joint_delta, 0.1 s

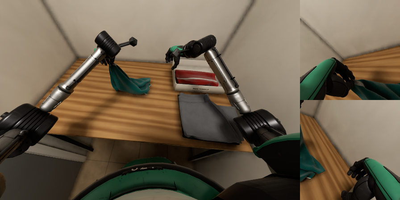R joints 39 34 -22 103 39 -69 10, 602 -189 187, 22 9 -97, 92 30 24, 42, tips 15 18 124, 21 75 125, 4 76 125, -12 76 122, -28 78 109. L joints 58 24 -49 97 4 -96 64, 616 138 207, 25 13 -96, -87 -40 -28, 0, tips 15 -46 122, 21 -58 126, 5 -55 125, -13 -50 121, -28 -52 109. Torso joints 281. Base. Head -7 49. Camera 114 -9 526, 59 -8 -81, -12 -99 1

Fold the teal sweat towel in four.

R511486488493486497508495t500502500i500498500m500499500r500501500l500499500 L461543520521523528493501t505468480i498525488m501511495r500500500l500500500 B500500500
